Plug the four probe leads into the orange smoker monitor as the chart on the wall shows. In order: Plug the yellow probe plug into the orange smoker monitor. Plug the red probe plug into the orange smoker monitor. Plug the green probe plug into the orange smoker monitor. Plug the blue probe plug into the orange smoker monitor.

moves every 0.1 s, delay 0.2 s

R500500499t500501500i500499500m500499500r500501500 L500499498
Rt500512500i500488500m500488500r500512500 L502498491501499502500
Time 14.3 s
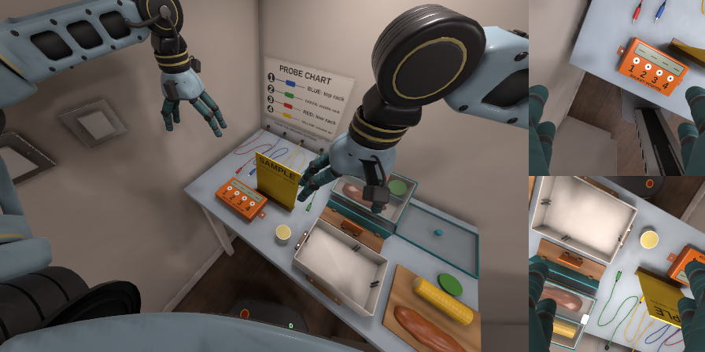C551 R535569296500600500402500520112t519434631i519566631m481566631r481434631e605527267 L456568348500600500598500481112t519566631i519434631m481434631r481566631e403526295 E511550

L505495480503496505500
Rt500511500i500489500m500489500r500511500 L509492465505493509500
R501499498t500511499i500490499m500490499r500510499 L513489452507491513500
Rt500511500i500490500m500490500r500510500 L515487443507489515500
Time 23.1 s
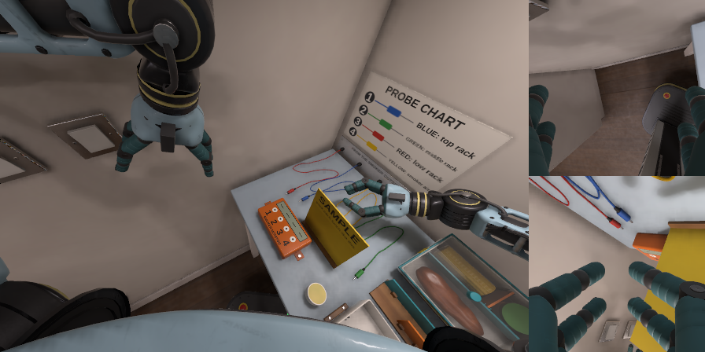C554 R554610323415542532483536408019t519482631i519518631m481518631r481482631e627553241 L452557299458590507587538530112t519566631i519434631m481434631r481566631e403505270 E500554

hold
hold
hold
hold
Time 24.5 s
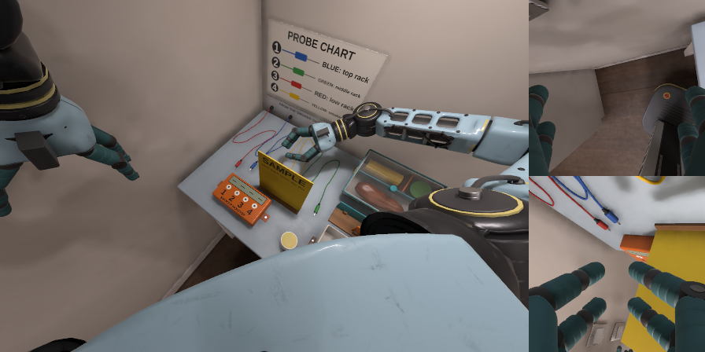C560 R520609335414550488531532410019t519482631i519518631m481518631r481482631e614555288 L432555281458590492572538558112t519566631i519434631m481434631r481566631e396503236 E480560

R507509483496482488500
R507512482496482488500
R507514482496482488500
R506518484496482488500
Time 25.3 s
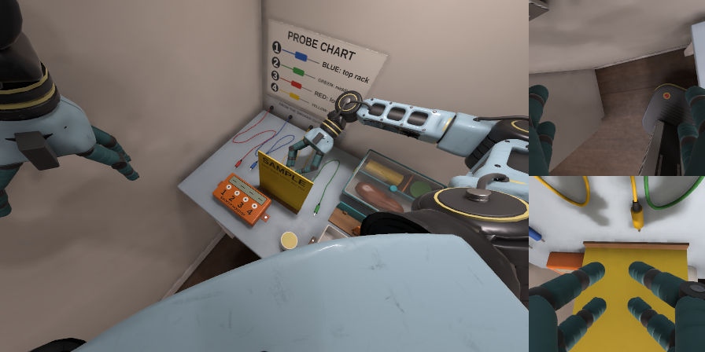C560 R526619324443566451571509430019t519482631i519518631m481518631r481482631e607564298 L432555281458590492572538558112t519566631i519434631m481434631r481566631e396503236 E480560

R500512497499492494500
R499507498500495496500
hold
hold
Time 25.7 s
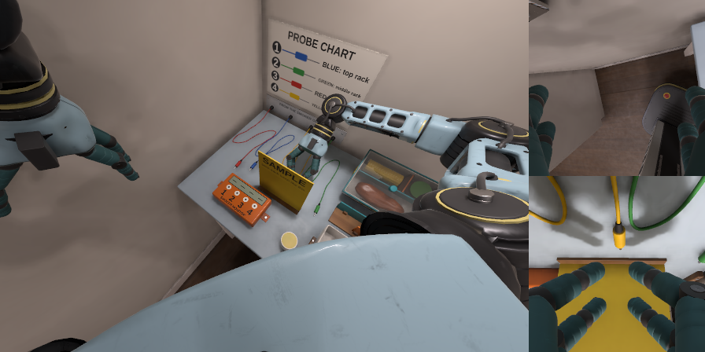C560 R526624323456569443580501440019t519482631i519518631m481518631r481482631e602567302 L432555281458590492572538558112t519566631i519434631m481434631r481566631e396503236 E480560

R500499499500500500500
R500499499
R500501499
R501509499500499500500
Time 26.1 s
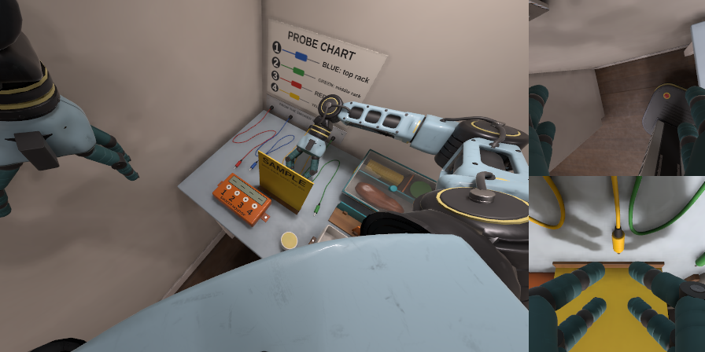C560 R526625323458570442581500441019t519482631i519518631m481518631r481482631e602567302 L432555281458590492572538558112t519566631i519434631m481434631r481566631e396503236 E480560

R502517499500498500500
R502520499
R501516499
R500509499
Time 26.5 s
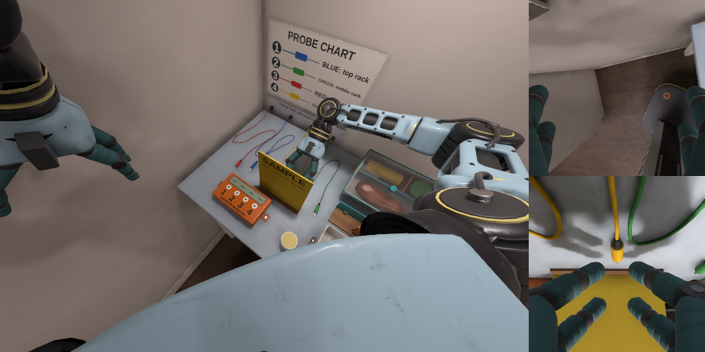C560 R527629323459569441582500443019t519482631i519518631m481518631r481482631e601569302 L432555281458590492572538558112t519566631i519434631m481434631r481566631e396503236 E480560

hold
hold
hold
hold
Rt500504501i500494500m500494500r500506500
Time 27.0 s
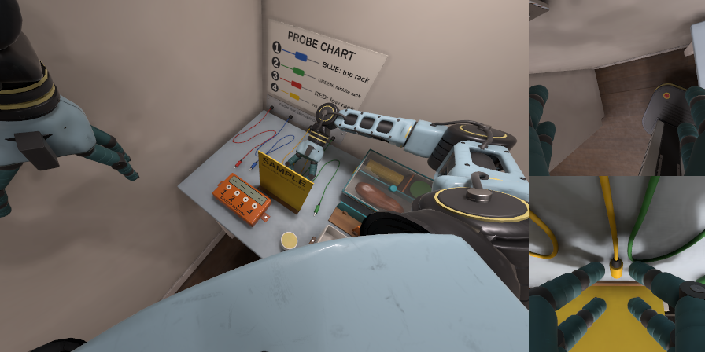C560 R527632323459569441582500443019t519482631i519518631m481518631r481482631e600570303 L432555281458590492572538558112t519566631i519434631m481434631r481566631e396503236 E480560

R500500499
Rt500505500m500494500r500506500
Rt500506500i500493500m500494500r500506500
Rt500506500m500494500r500506500
Rt500506500i500493499m500494500r500506500
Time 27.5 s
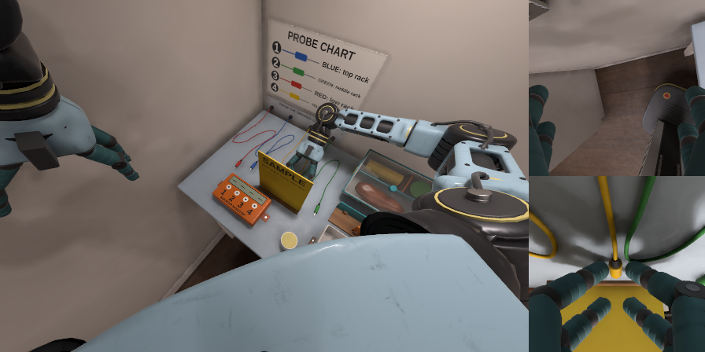C560 R527632323459569441582500443011t519487631i519514632m481512631r481488631e600570303 L432555281458590492572538558112t519566631i519434631m481434631r481566631e396503237 E480560

Rt500500499i500498499m500494500r500506500
Rm500494499r500506499
Rm500493499r500507499
Rt500506499i500491497m500494497r500506497
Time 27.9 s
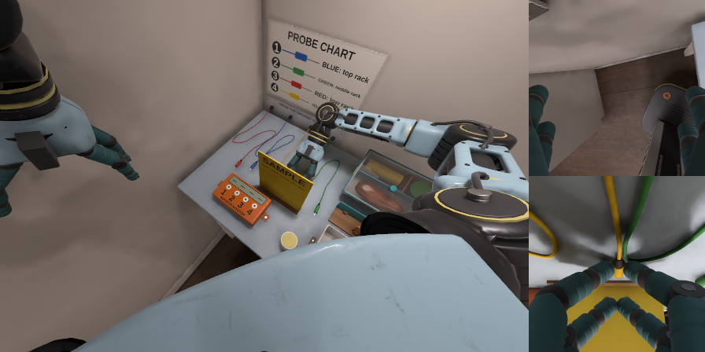C560 R527632323459569441582500443008t519490632i519513632m481507632r481493632e600570303 L432555281458590492572538558112t519566631i519434631m481434631r481566631e396503237 E480560

Rt500509498i500487496m500490495r500510495
Ri500488495
Ri500488495
R500498499
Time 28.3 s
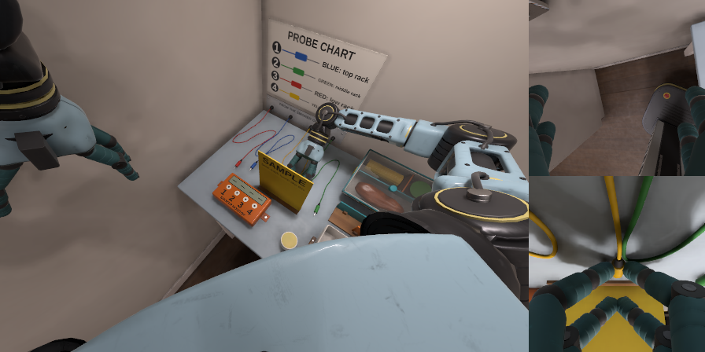C560 R527632323459569441582500443005t518491631i519513632m481506632r481494632e600570303 L432555281458590492572538558112t519566631i519434631m481434631r481566631e396503237 E480560

R499494500
R494487503498500499500
R487481506495502499500
R475473512492504498500
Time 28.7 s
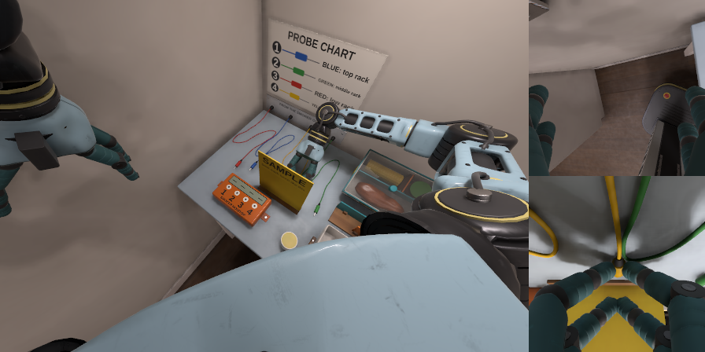C560 R527631323459569441582500443004t519492631i519512632m481506632r481494632e600570303 L432555281458590492572538558112t519566631i519434631m481434631r481566631e396503236 E480560

R464467517490505498500
R455463520489506498500t500504498m500490495r500510495
R448463518488506499500i500493498
R443466514488506499500
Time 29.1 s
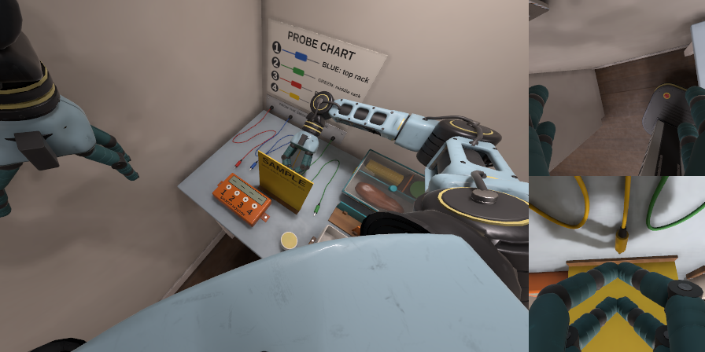C560 R518621328458564436579492440000t519495630i519507630m481506632r481494632e592571309 L432555281458590492572538558112t519566631i519434631m481434631r481566631e396503236 E480560

R439470508489504498500e449500524
R437478501490503496500
R436486494493501494500
R436498487495499492500t500502499i500497498m500493497r500507497
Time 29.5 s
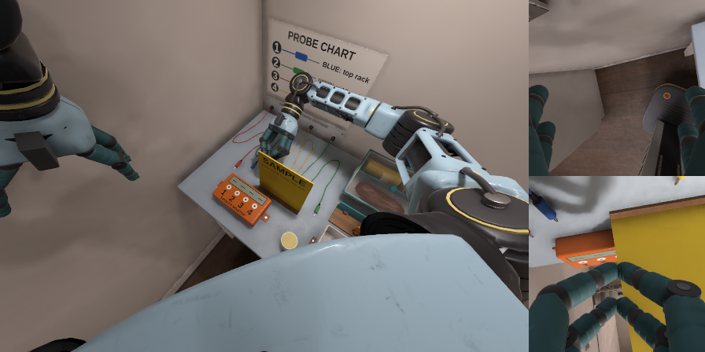C560 R499610333455556430575482437000t519495630i519507630m481506632r481494632e575572318 L432555281458590492572538558112t519566631i519434631m481434631r481566631e396503236 E480560

R438508483497497491500m500494497r500506497
R444520481498496491500t500501499
R453527482499497491500i500497499m500494497r500506497
R467530486499498493500
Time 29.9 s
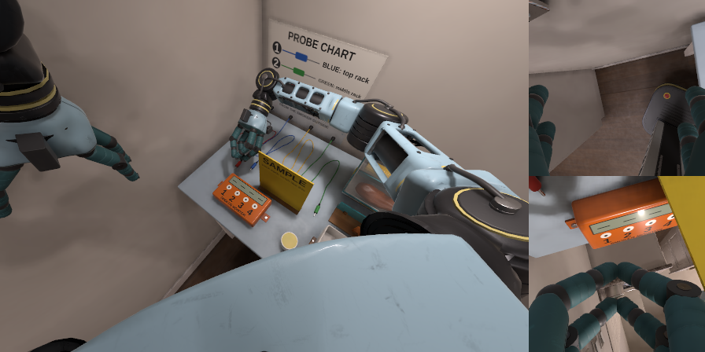C560 R477609329462554425574470440000t519494630i519507630m481506632r481494632e554573321 L432555281458590492572538558112t519566631i519434631m481434631r481566631e396503236 E480560

R480528491
R492519495500500498500m500495497r500505497
R498510497
hold
